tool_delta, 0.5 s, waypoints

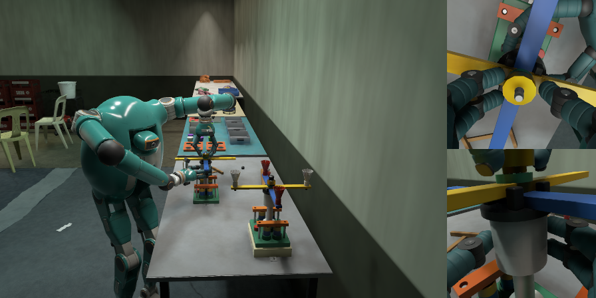R -84 561 1531, 67 0 74, 74 1 -67, 42, tips 0 -32 145, 12 28 147, -12 28 146. L -82 488 1537, -1 100 -2, -95 -1 -32, 31, tips 0 25 145, 12 -23 147, -12 -24 146. Base. Camera 1506, 0 29 96, 100 -1 0

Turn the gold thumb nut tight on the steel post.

R500500500500500500485t500514496i500489497m500491498 L500499500500499374499t500500500i500500500m500501500
